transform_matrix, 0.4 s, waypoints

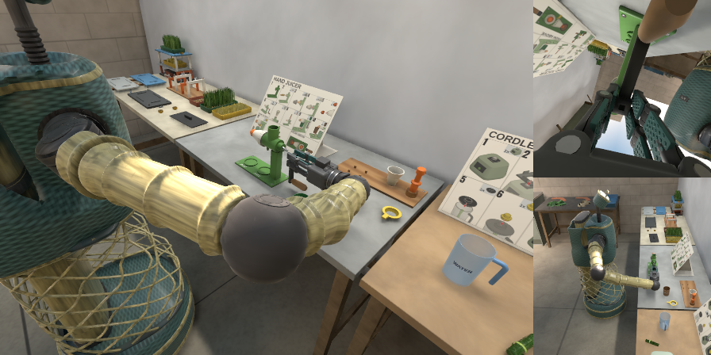R 645 -327 134, -14 99 0, -99 -14 -5, 23. Base. Camera 116 -908 586, 48 67 -56, 83 -56 3
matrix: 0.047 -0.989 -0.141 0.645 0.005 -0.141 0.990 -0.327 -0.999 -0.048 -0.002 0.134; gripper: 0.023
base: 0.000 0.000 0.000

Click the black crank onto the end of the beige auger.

matrix: 0.151 -0.978 -0.142 0.643 0.023 -0.141 0.990 -0.308 -0.988 -0.153 0.001 0.148; gripper: 0.000
